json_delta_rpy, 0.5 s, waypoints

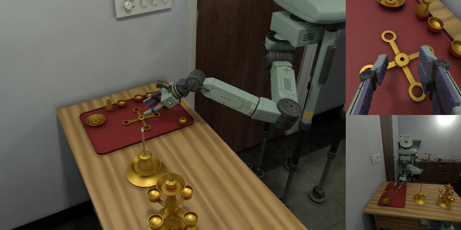R 843 40 73, 67 -40 -63, -39 -91 17, 45. Base. Camera 1104 1181 915, -24 -76 -60, -95 32 -2

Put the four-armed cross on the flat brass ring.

{"arm": {"position": {"x": 28.3, "y": -17.0, "z": -40.0}}, "base": {"forward": 0.2, "left": -0.1, "turn_left": 0.0}}
